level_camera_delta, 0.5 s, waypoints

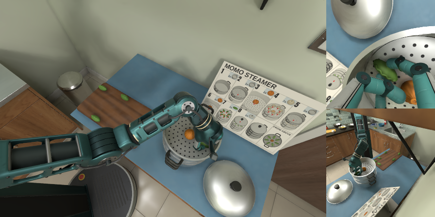R 182 581 167, 23 97 -12, -85 26 45, 31, tips 0 30 107, 18 10 152, -17 10 152. Base. Camera 739, 1 87 49, 100 -1 0

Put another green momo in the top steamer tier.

R500500500500500500515t500500499i509505501m490505500 B500500500
